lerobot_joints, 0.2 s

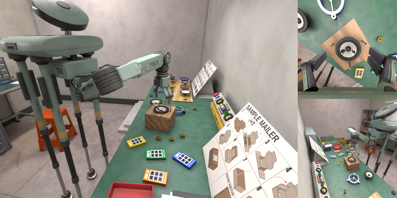R joints 30 112 -76 112 -65 93 24, 589 220 163, 0 0 -100, 88 -48 0, 111. Torso joints 610. Base. Camera 947 -542 533, -47 79 -40, 87 50 -2
{"j1.pos": 30.0, "j2.pos": 111.8, "j3.pos": -76.1, "j4.pos": 112.3, "j5.pos": -64.8, "j6.pos": 93.4, "j7.pos": 24.2, "grip.pos": 92, "t1.pos": 609.6, "forward.pos": 0.0, "left.pos": 0.0, "turn_left.pos": 0.0}

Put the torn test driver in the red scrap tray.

{"j1.pos": 31.3, "j2.pos": 111.6, "j3.pos": -75.8, "j4.pos": 113.1, "j5.pos": -64.5, "j6.pos": 93.8, "j7.pos": 23.7, "grip.pos": 92, "t1.pos": 609.6, "forward.pos": 0.0, "left.pos": 0.0, "turn_left.pos": 0.0}
